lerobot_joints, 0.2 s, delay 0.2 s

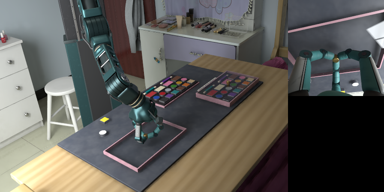R joints -6 33 36 43 -66 85, 531 118 29, 0 0 -100, -11 -99 0, 10, tips 0 -14 136, 12 7 136, -11 6 136. Torso joints 820. Base. Camera 1492 -46 730, -87 16 -47, 23 97 -10
{"j1.pos": -6.3, "j2.pos": 32.7, "j3.pos": 36.4, "j4.pos": 43.0, "j5.pos": -66.3, "j6.pos": 85.3, "grip.pos": 7, "thumb_x.pos": 0.0, "thumb_y.pos": -14.5, "thumb_z.pos": 135.5, "index_x.pos": 11.5, "index_y.pos": 6.7, "index_z.pos": 136.2, "middle_x.pos": -11.1, "middle_y.pos": 6.4, "middle_z.pos": 136.2, "t1.pos": 820.0, "forward.pos": 0.0, "left.pos": 0.0, "turn_left.pos": 0.0}

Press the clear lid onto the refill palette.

{"j1.pos": -6.3, "j2.pos": 29.8, "j3.pos": 46.7, "j4.pos": 41.2, "j5.pos": -71.8, "j6.pos": 90.6, "grip.pos": 0, "thumb_x.pos": 0.0, "thumb_y.pos": -8.5, "thumb_z.pos": 131.6, "index_x.pos": 1.7, "index_y.pos": 1.3, "index_z.pos": 129.0, "middle_x.pos": -1.6, "middle_y.pos": 1.0, "middle_z.pos": 129.2, "t1.pos": 820.1, "forward.pos": 0.1, "left.pos": 0.0, "turn_left.pos": 0.0}
